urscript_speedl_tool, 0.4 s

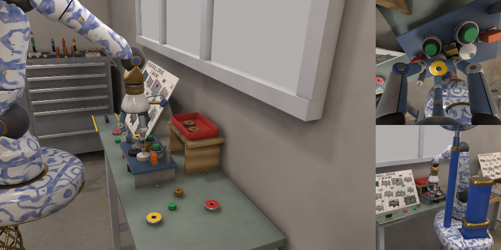R -157 395 887, 2 100 0, -48 1 -88, 33, tips 0 -24 146, 21 13 146, -21 11 146. Base. Camera 502, 1 37 93, 100 -2 0

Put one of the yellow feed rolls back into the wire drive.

speedl(in_tool([-0.001, 0.001, 0.008, 0.00, 0.00, 0.00]), a=5)
rq_move(223)
set_thumb([0.000, 0.000, 0.000])
set_index([0.000, 0.000, 0.000])
set_middle([0.000, 0.000, 0.000])
set_base([0.000, 0.000, 0.000])
